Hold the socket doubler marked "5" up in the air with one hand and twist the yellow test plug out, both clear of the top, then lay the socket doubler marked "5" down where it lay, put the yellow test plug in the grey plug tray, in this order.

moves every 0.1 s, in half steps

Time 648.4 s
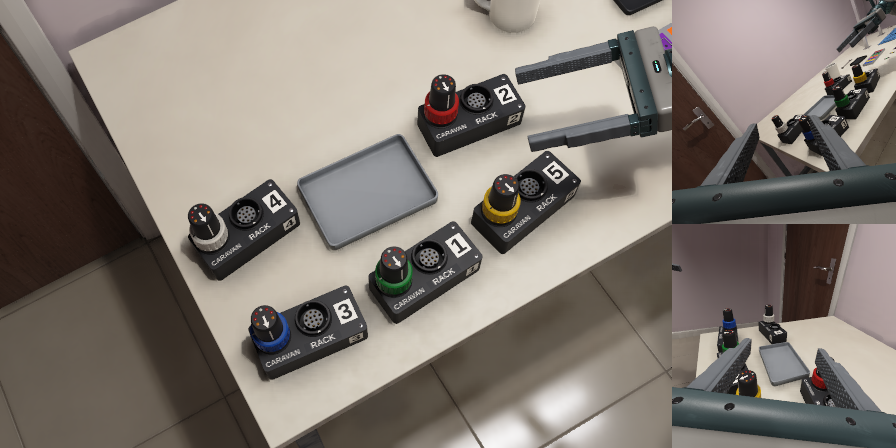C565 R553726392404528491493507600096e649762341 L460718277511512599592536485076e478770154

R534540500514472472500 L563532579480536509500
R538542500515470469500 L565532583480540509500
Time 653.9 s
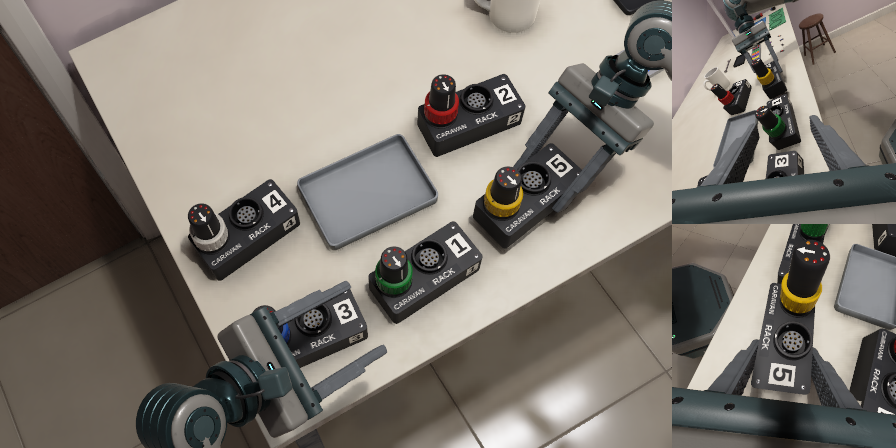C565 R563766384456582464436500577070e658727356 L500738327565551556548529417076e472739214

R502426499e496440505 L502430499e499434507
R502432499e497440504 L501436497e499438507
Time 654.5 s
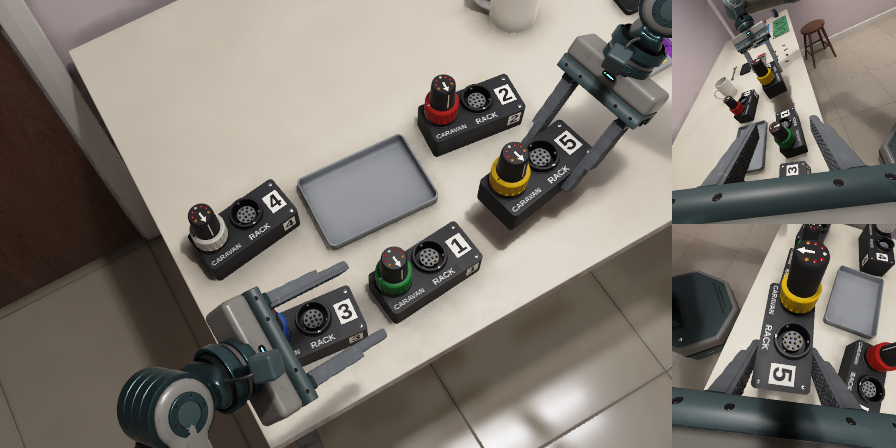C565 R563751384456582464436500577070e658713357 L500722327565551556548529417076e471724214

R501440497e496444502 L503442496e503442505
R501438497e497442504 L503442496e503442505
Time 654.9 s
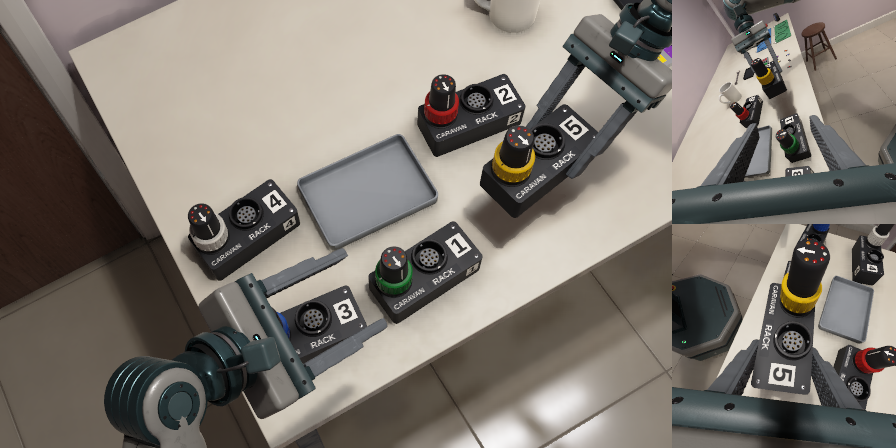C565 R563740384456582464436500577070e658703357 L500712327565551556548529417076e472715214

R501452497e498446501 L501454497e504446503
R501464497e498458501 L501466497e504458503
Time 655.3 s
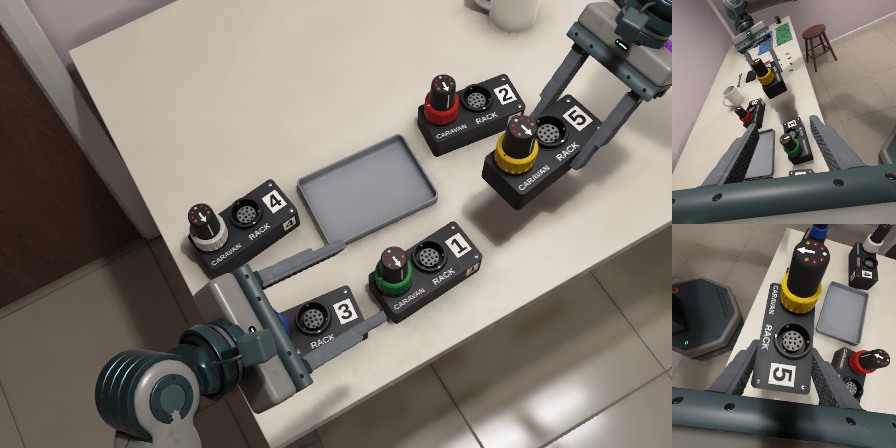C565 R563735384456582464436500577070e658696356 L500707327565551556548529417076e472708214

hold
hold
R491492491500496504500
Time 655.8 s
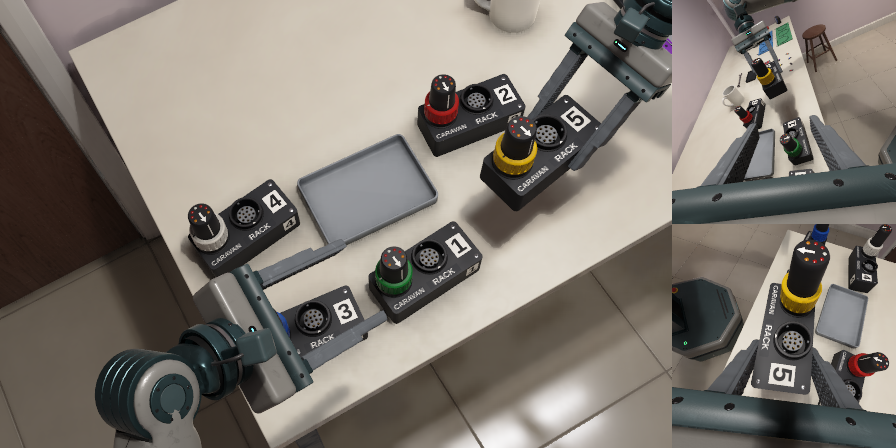C565 R562735384455582463436499577070e658696357 L500707327565551556548529417076e472708214

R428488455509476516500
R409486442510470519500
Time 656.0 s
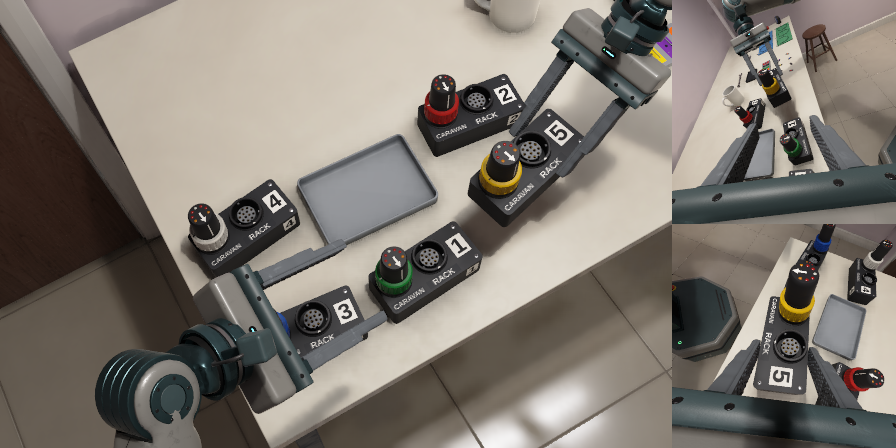C565 R556734380454580462431494572059e655696358 L500707327565551556548529417076e472708214

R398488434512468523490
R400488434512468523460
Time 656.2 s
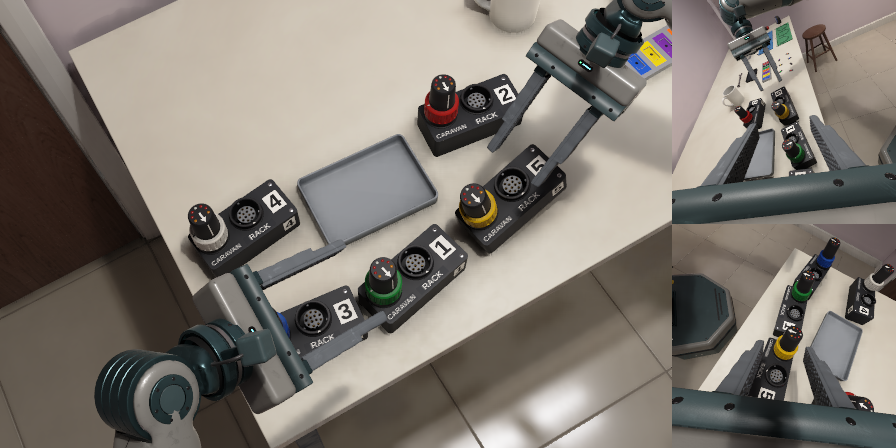C565 R547733375453579461425488564051e652696361 L500707327565551556548529417076e472708214

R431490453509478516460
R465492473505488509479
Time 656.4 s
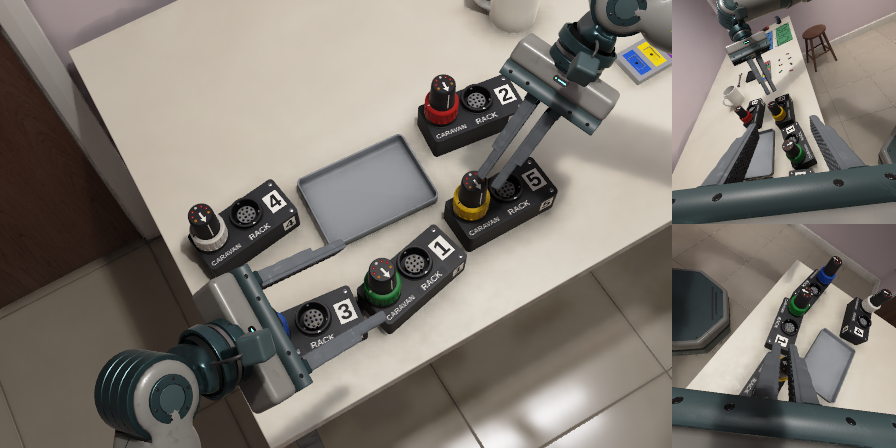C565 R540732370452578459420481557011e648695363 L500707327565551556548529417076e472708214

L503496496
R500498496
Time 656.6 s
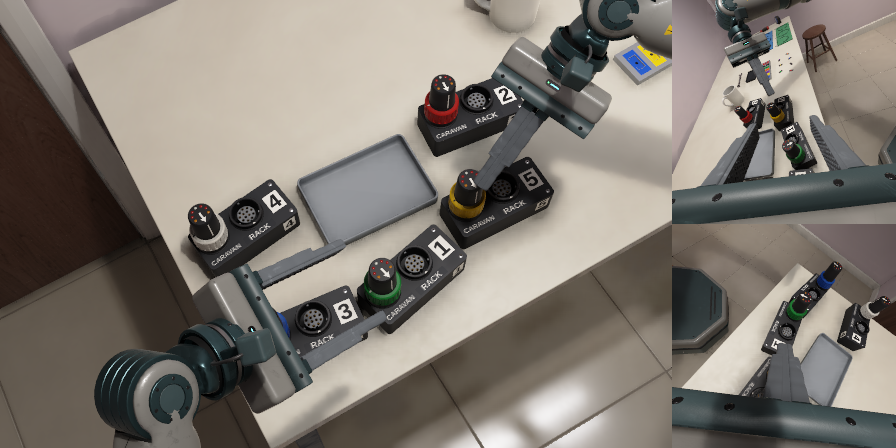C565 R538732369452578459420480556000e648695364 L500707327565551556548529417076e472708214

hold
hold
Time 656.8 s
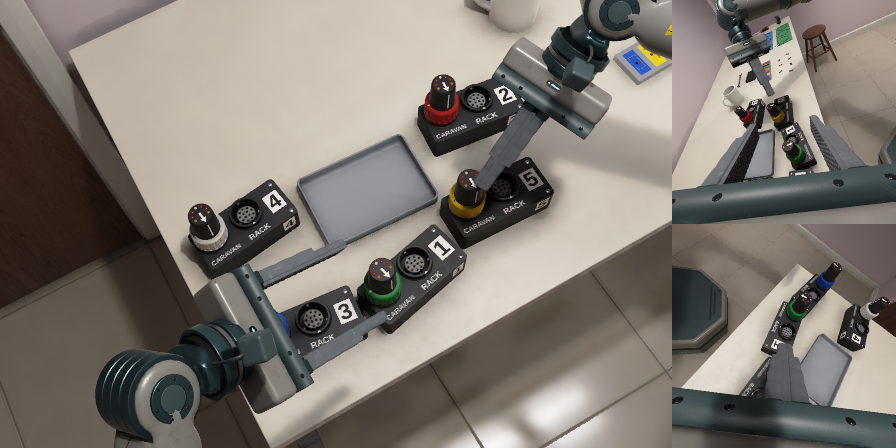C565 R538732369452577459420480556000e648695364 L501706327565551556548529417076e472708214

R508504502499504498540 L501498497
R515512508498508496540
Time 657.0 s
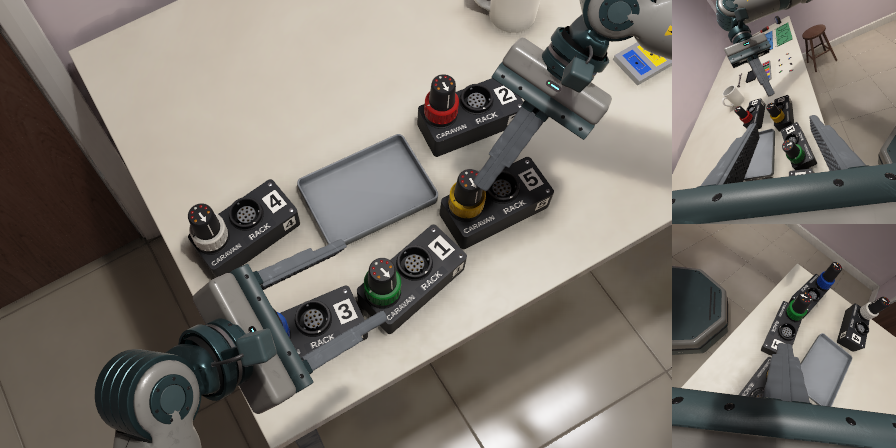C565 R538733370452577459420480556009e648696363 L500707327565551556548529417076e472708214

R529528521496516493540
R542544532495524491540
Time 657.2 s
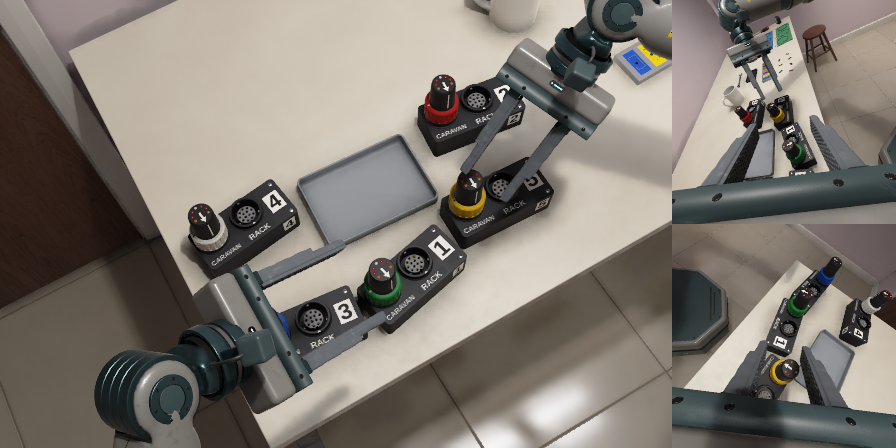C565 R540734370452578459421481558050e649697362 L500707327565551556548529417076e472708214

R554558541493532490540
R561566546492538489517
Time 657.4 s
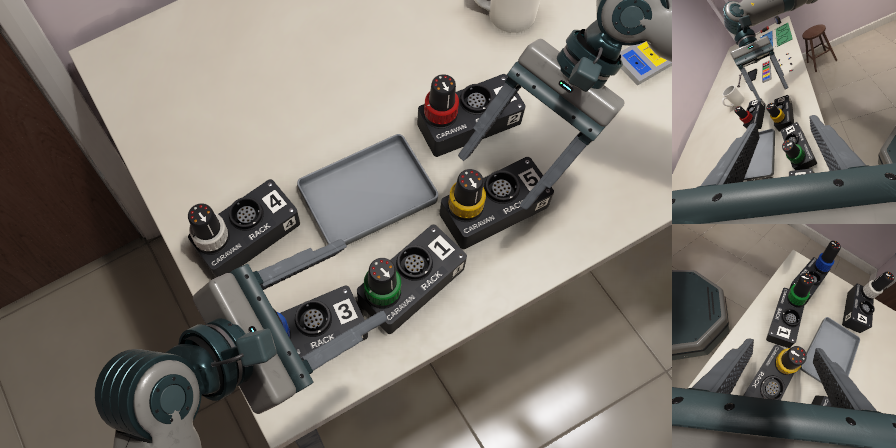C565 R544739374450578462427485566089e652699359 L500707327565551556548529417076e472708214

R565568549491538487500
R565568549491538484500
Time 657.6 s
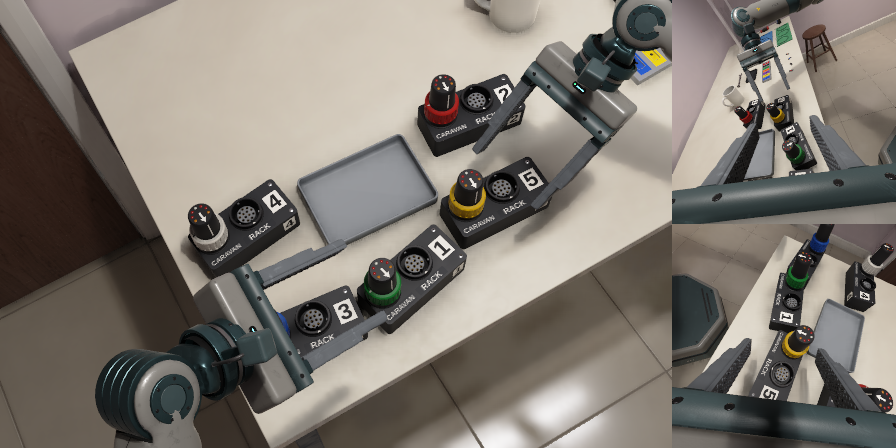C565 R550745379449579466434490575096e655702355 L501706327565551556548529417076e472708214

R563566545492536486500
R559562541492534486500
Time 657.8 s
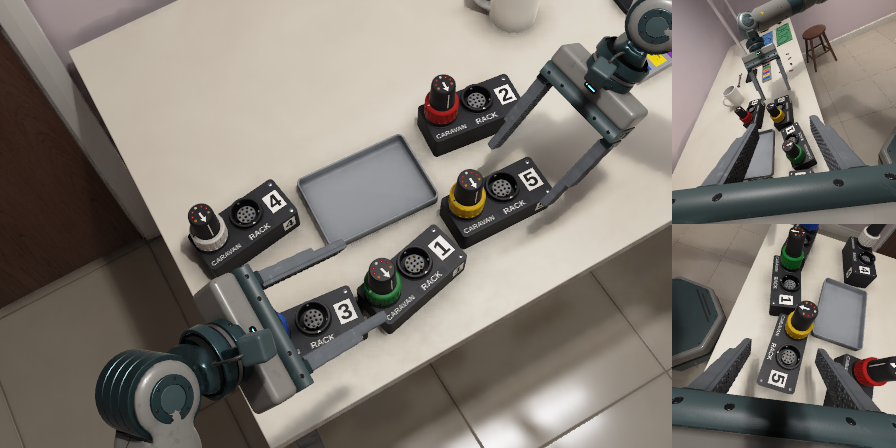C565 R555751383449580469442495582096e657703352 L500707327565551556548529417076e472708214

R545548533494528489500
R533532523496518493500
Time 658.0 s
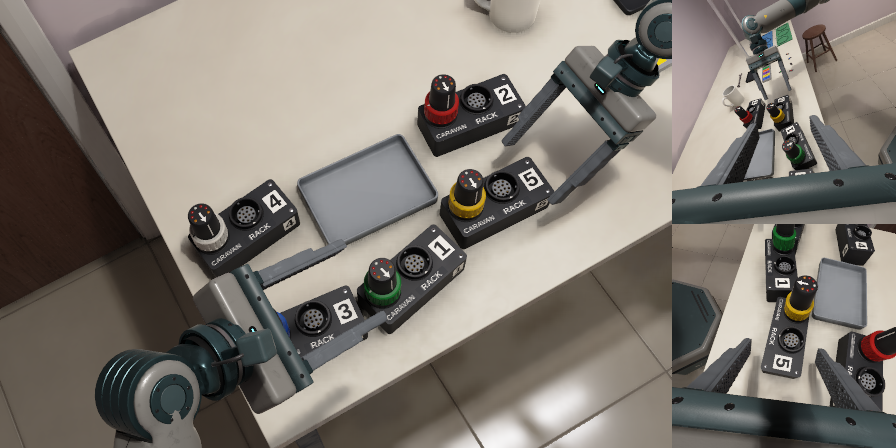C565 R559756386449581472450499587096e659704350 L501707327565551556548529417076e472708214

R517516511500510496500
R509506504
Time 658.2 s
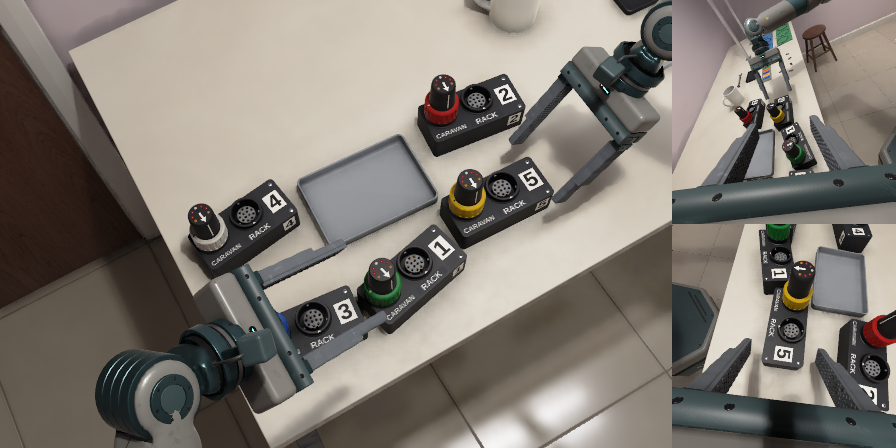C565 R561758388449582473453500588096e660705349 L501707327565551556548529417076e472708214

hold
hold
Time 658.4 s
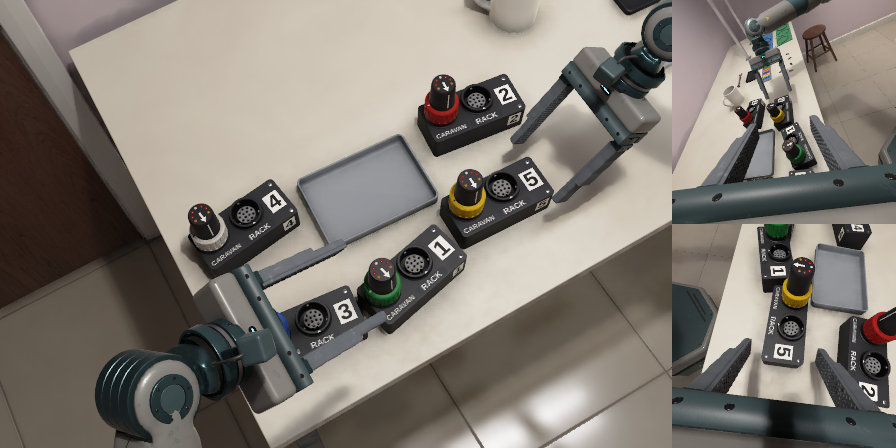C565 R562759388449582474454500589096e660705349 L500707327565551556548529417076e472708214

R501496497500500500500
hold
R498502496
R492512493
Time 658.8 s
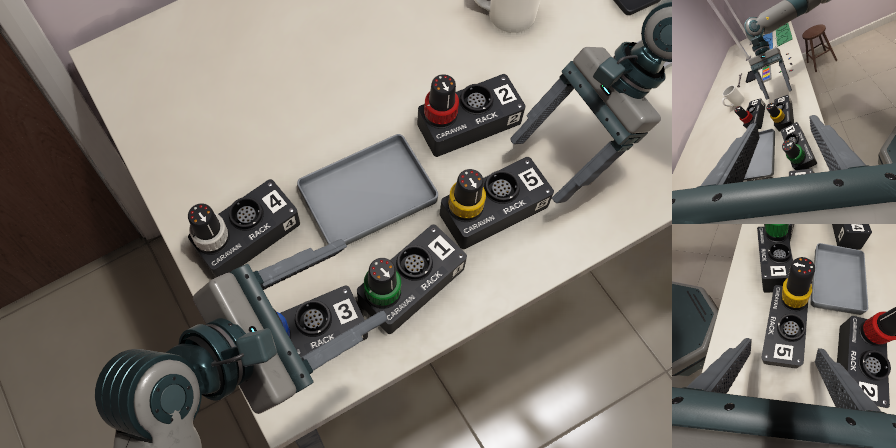C565 R562759388449582474454500589096e660705349 L500707327565551556548529417076e472708214

R480528488
R467546481
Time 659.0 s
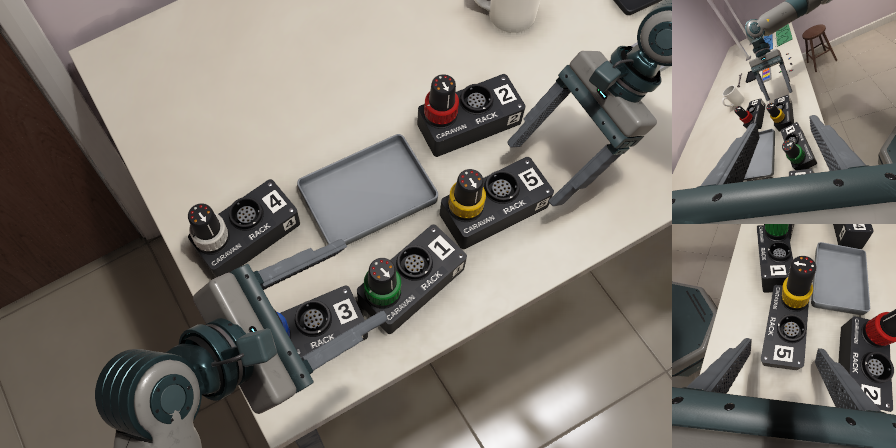C565 R561760388449582474454500589096e659705349 L501706327565551556548529417076e472708214

R464556479
R464554479
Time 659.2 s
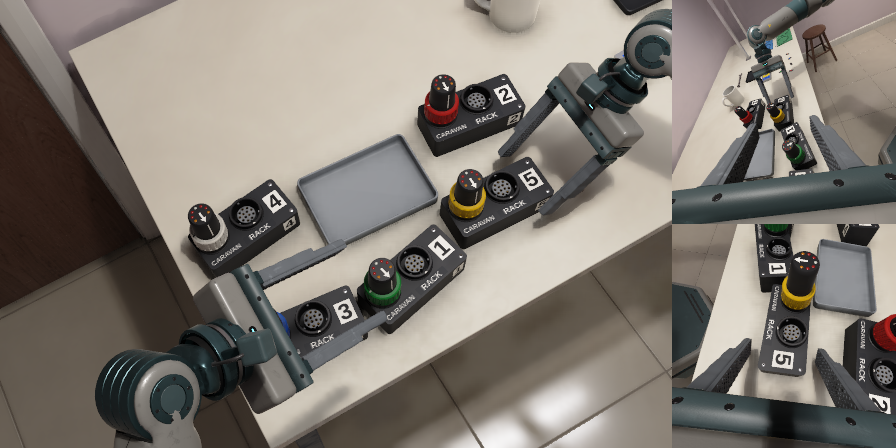C565 R557766386449582473454500589096e657707350 L500707327565551556548529417076e472708214

R473544483
R482528487
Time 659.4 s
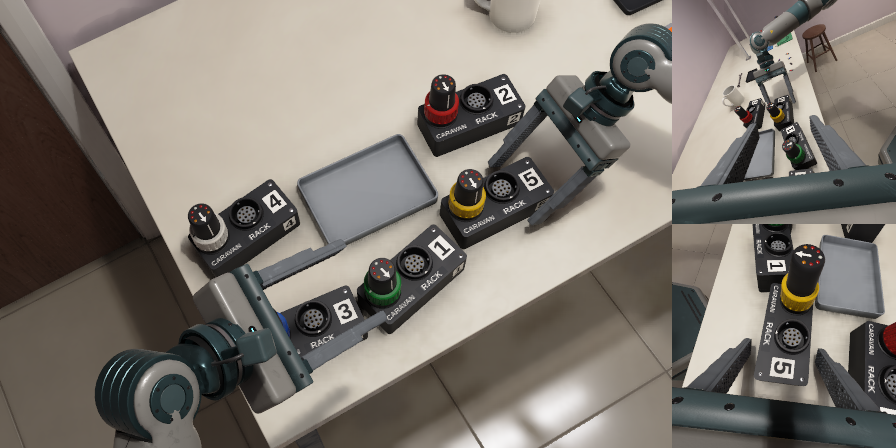C565 R555769385449582473454500589096e656709350 L500707327565551556548529417076e472708214

R491516491
hold
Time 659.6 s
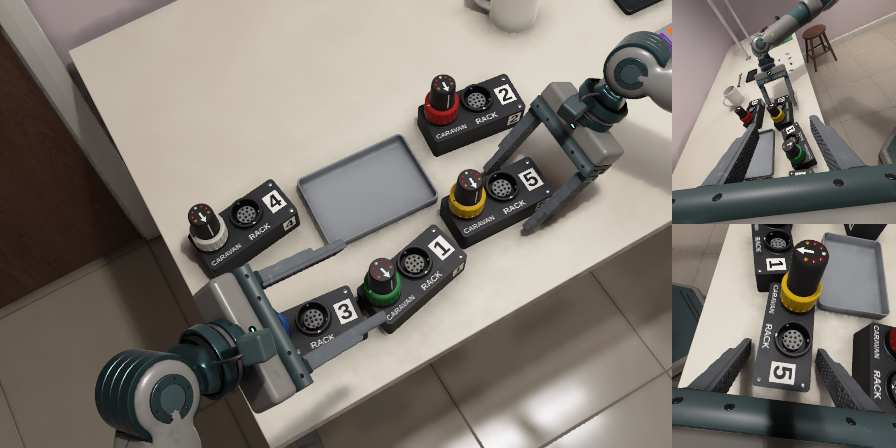C565 R553772384449582473454500589096e655710350 L500707327565551556548529417076e472708214

hold
R501498497
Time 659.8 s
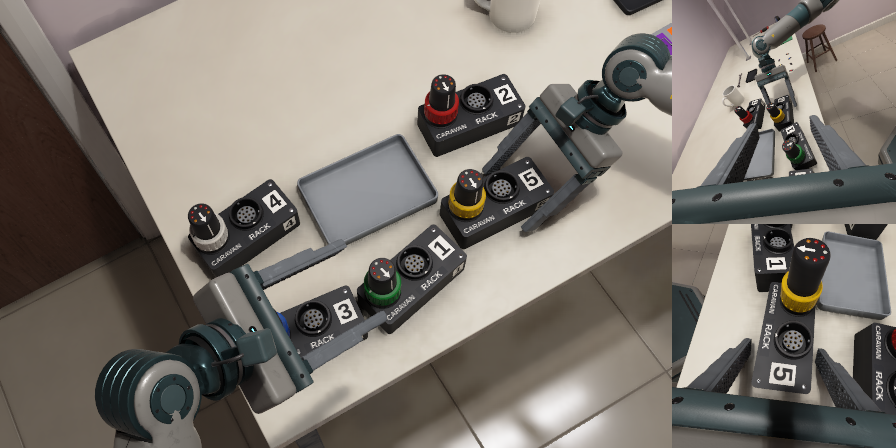C565 R553772384449582474454500589096e655710350 L500706327565551556548529417076e472708214

R501498497500500500460
R501498497500500500460
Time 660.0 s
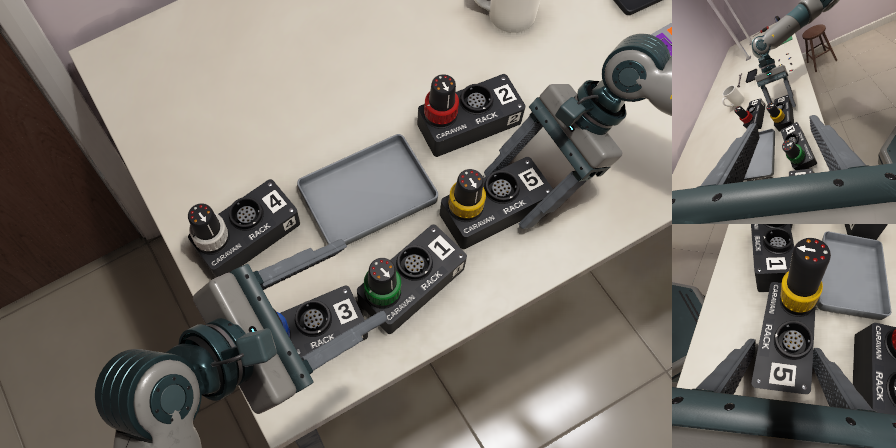C565 R553773384449582474454500589084e655710350 L500707327565551556548529417076e472708214

R501498497500500500460
R501498497500500500490
R501496497500500500490
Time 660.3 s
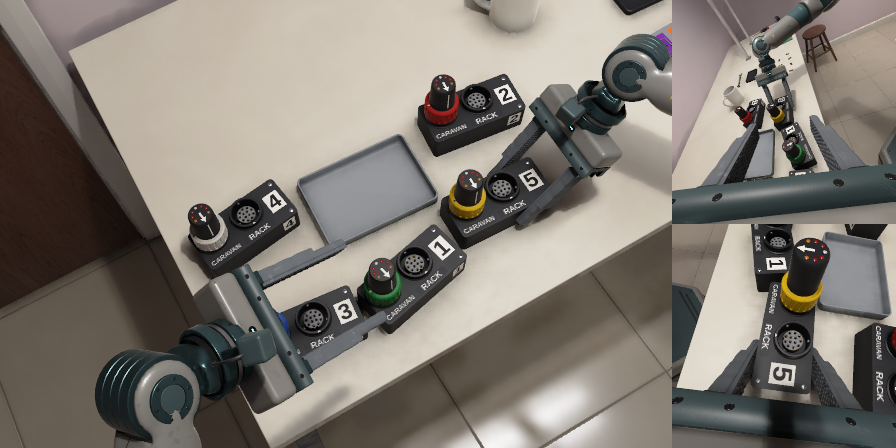C565 R553773384449582474454500589070e655710350 L500707327565551556548529417076e472708214

R501496497500500500490
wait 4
R501486497
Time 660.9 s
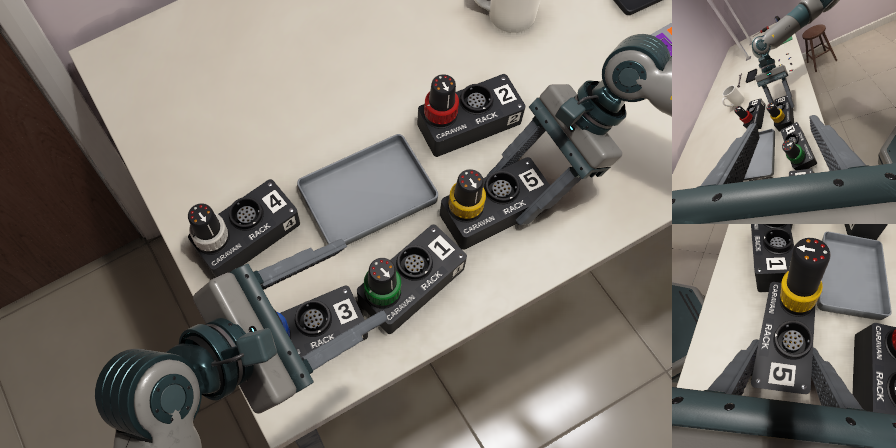C565 R553773384449582474454500589070e655710350 L501707327565551556548529417076e472708214

R501470497
R500442500
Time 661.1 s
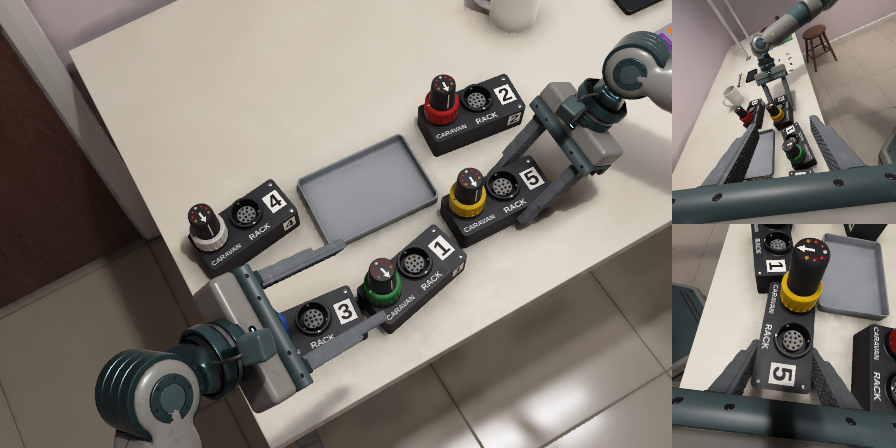C565 R553770384450582474454500589070e655709350 L500707327565551556548529417076e472708214

R499418498
R495396496502498504500
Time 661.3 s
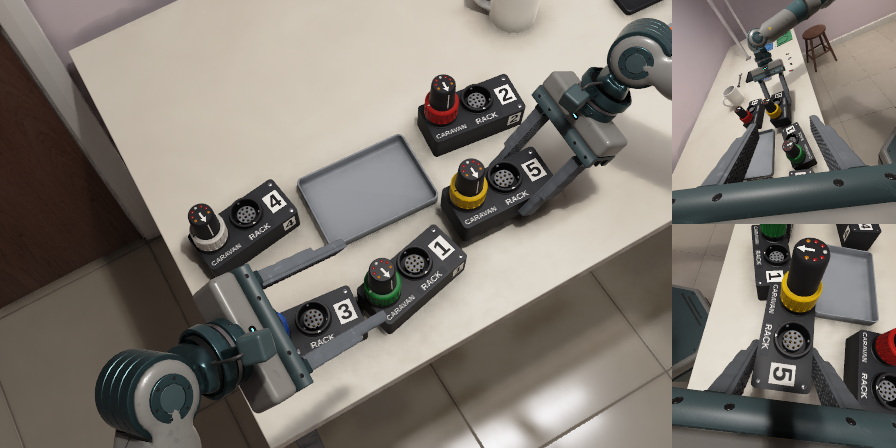C565 R553763384450582474454500589070e656707351 L500707327565551556548529417076e472708214

R489388488502492504500
R471394475505482509500
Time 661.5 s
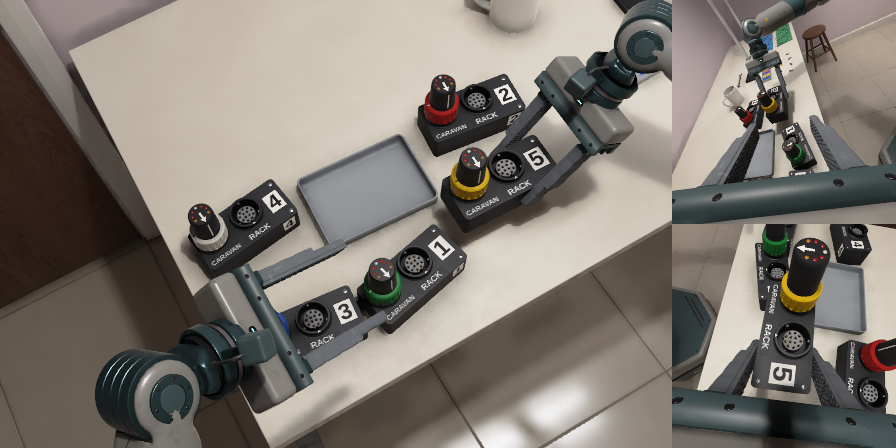C565 R552754383449582474452498588070e657704352 L501706327565551556548529417076e472708214

R452406462507472512500
R438426452510466518500
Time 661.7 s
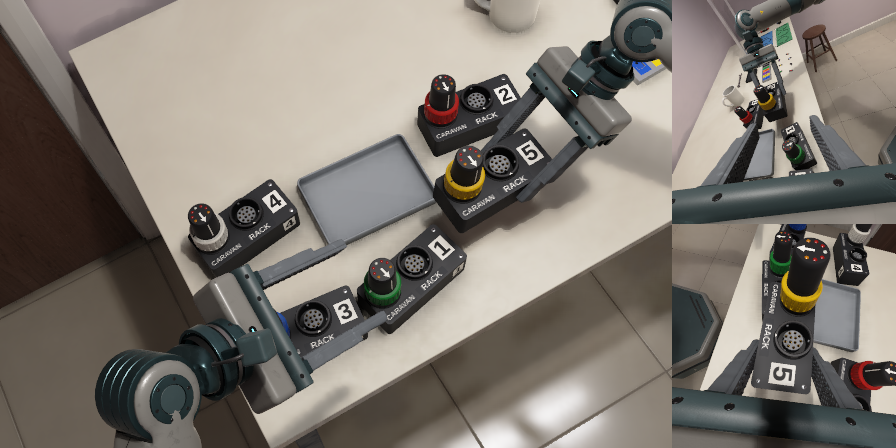C565 R547747380449581471444495583070e655702355 L500707327565551556548529417076e472708214

R432444446510462519500
R428456443511460521500
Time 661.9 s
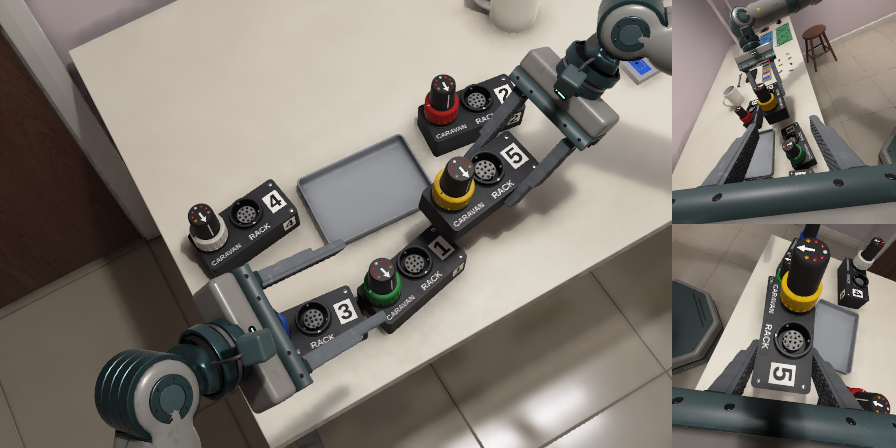C565 R541743375448579468436489576070e652701358 L500707327565551556548529417076e472708214

R428460443511460521500
R430462442511460521500
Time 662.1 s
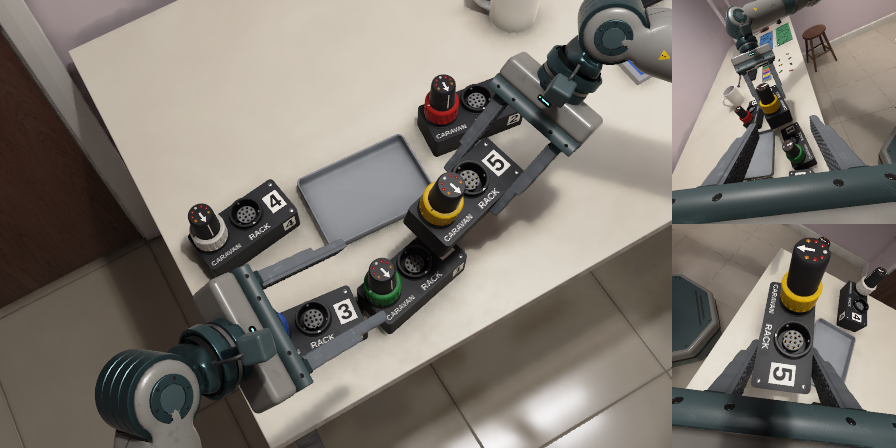C565 R535740371448578465428483567070e649700361 L500707327565551556548529417076e472708214

R430462442511460521500
R430462442511460521500
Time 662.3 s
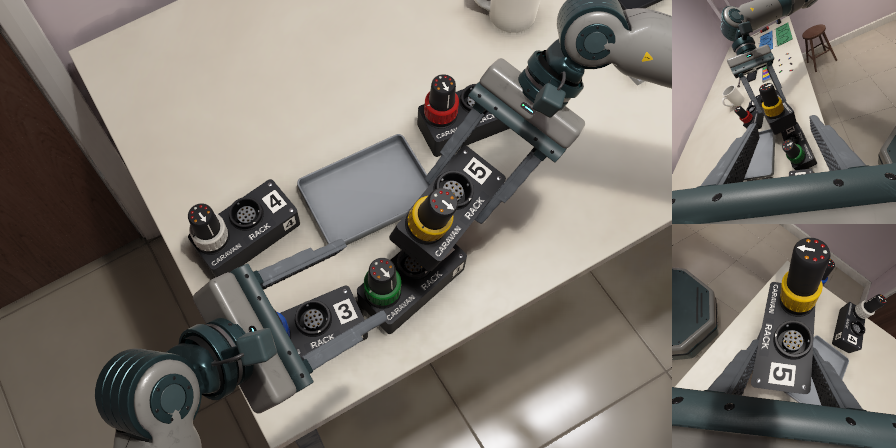C565 R530738367448577462423478560070e645699364 L500707327565551556548529417076e472708214

R428462443513460520500e442466545
R432464446512460518500
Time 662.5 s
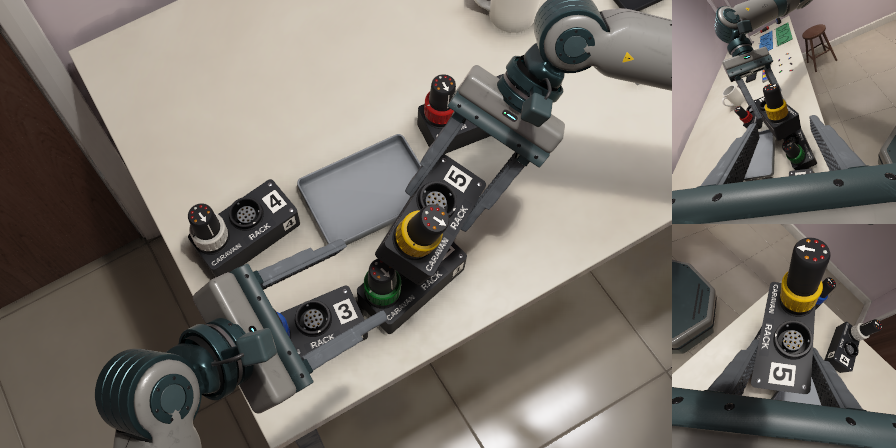C565 R522734361449575458417470546070e640696368 L500707327565551556548529417076e472708214

R438466449510464518500
R451472460508470514500
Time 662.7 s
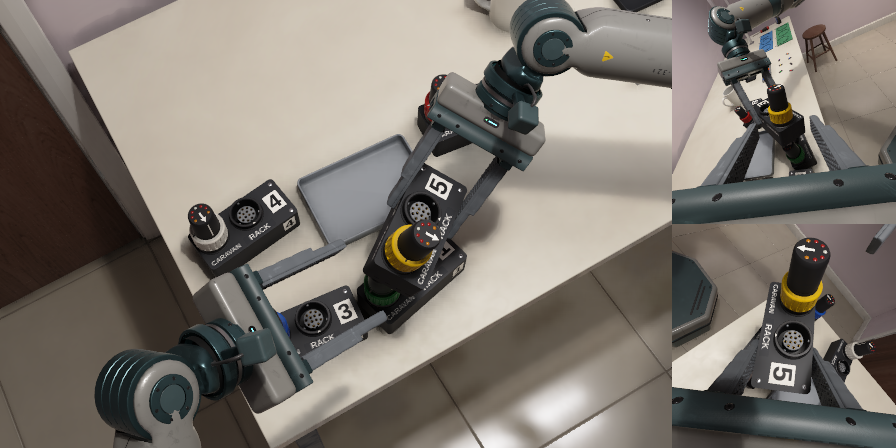C565 R517732357450574455414465536070e635692372 L500707327565551556548529417076e472708214

R466478471505480513500
R482486483502488508500
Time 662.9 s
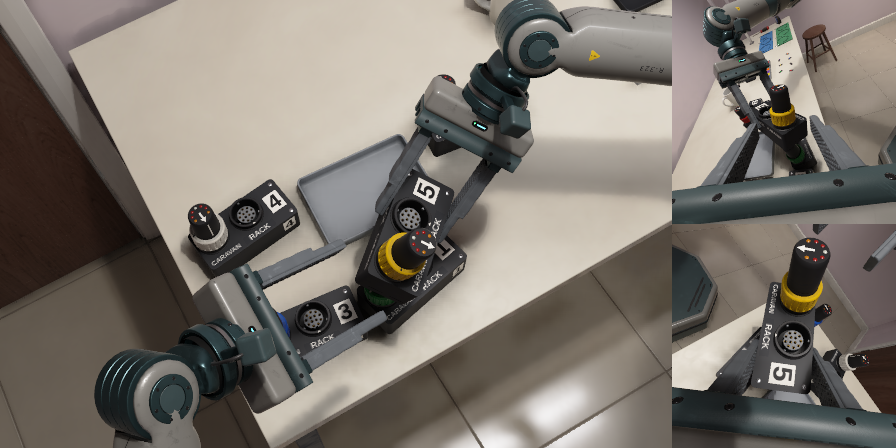C565 R515731355451574454413462531070e632690374 L500707327565551556548529417076e472708214

hold
hold
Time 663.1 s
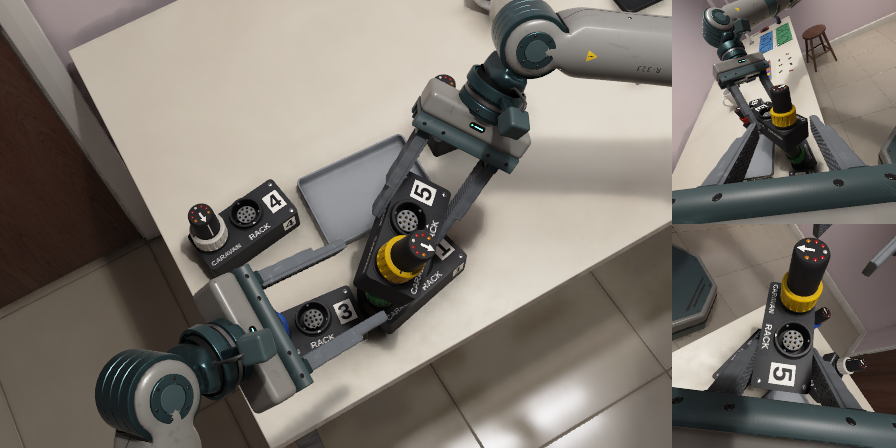C565 R514730355451573453413460529070e631691374 L501707327565551556548529417076e472708214

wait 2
L508502502
L516508509
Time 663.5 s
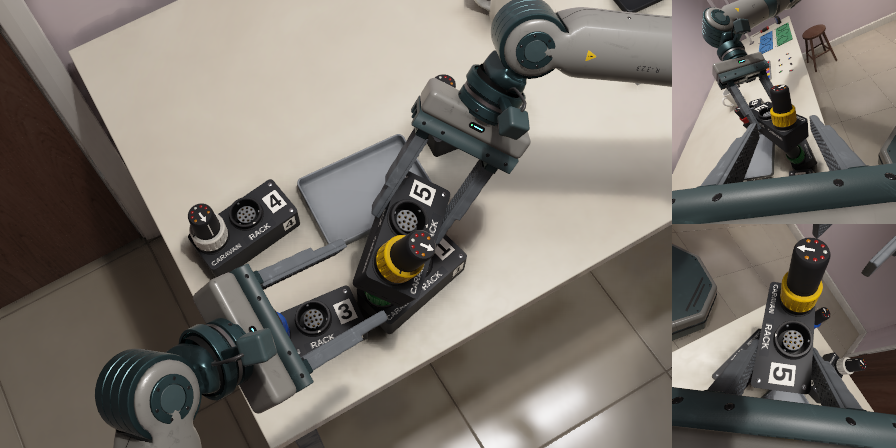C565 R514730355451573453413460529070e631691374 L501707327565551556548529417076e472708214

L530520522
L541530534
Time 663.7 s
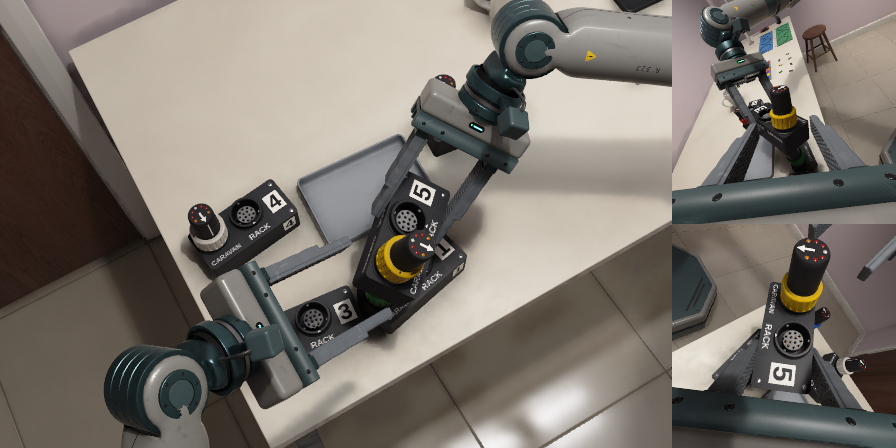C565 R514730355451573453413460529070e630691374 L503708329565551556548529417076e473709215

L550536541
L553538544
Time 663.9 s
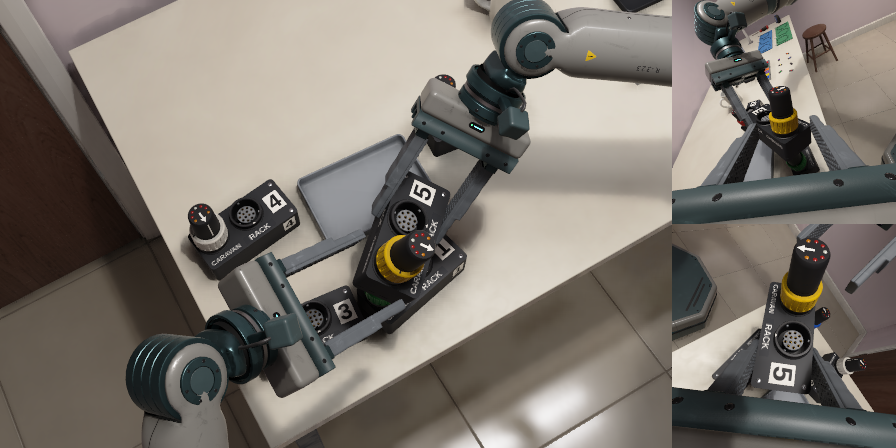C565 R514730355451573453413460529070e631691374 L505711332565551556548529417076e476710218

L547534536
L539526529
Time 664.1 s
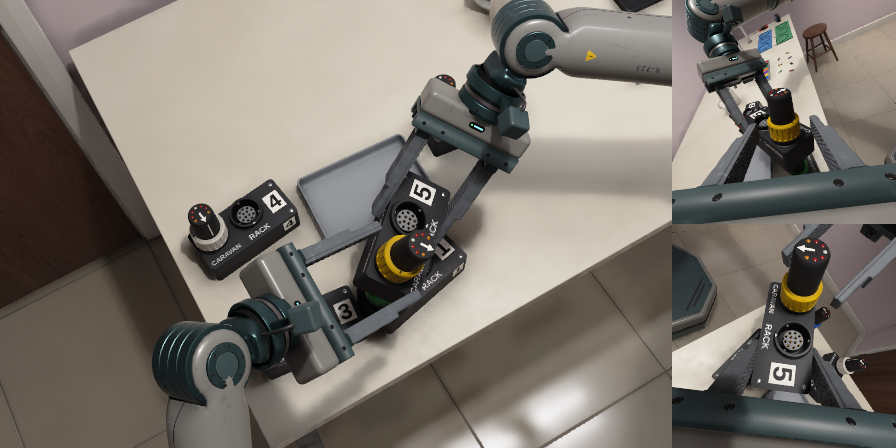C565 R514730355451573453413460529070e630691374 L511715337565551556548528417076e479711221

L526516518
L517510511
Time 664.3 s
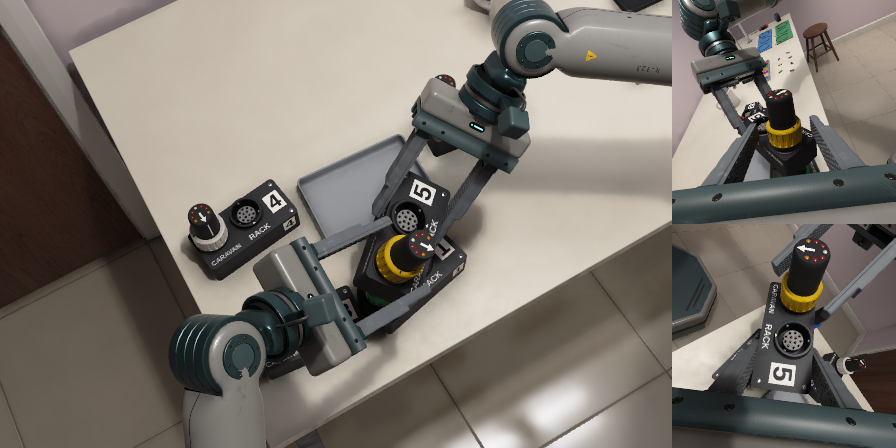C565 R514730355451573453413460529070e630691374 L513717339565551556548528417076e481712222

hold
hold
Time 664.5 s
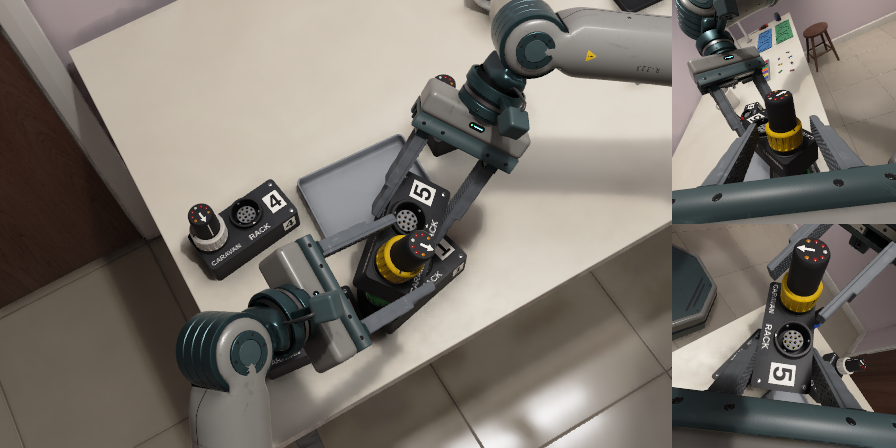C565 R514730355451573453413460529070e630691374 L514717340565551556548529417076e481712223

hold
L503498496500500500460
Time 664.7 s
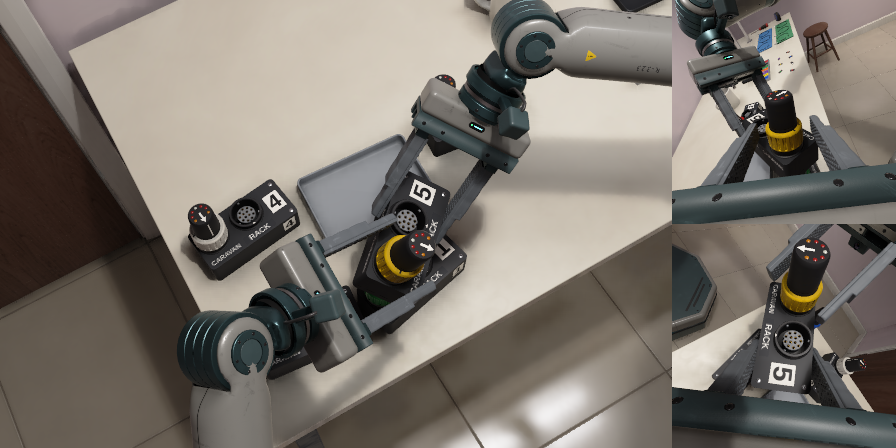C565 R514730355451573453413460529070e630691374 L514717340565551556548529417076e481712223

L503498496500500500460
L503498496500500500460
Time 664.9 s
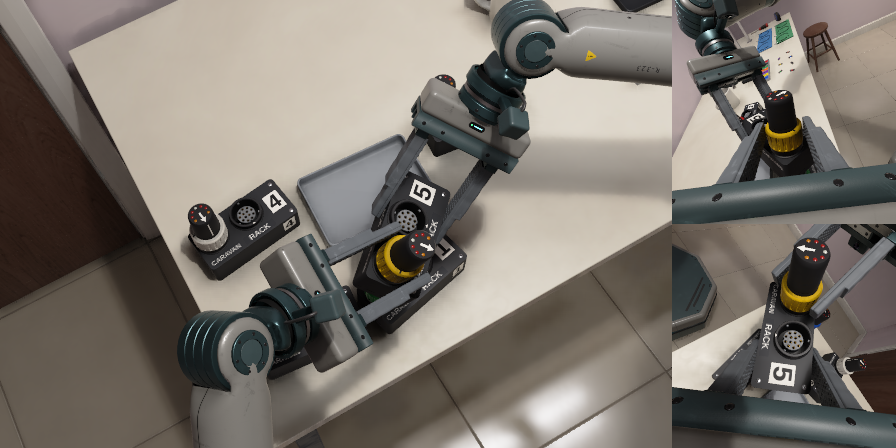C565 R514730355451573453413460529070e631691374 L514717340565551556548529417049e481712223

L501498497500500500490
L501498497500500500490
L501498497500500500490
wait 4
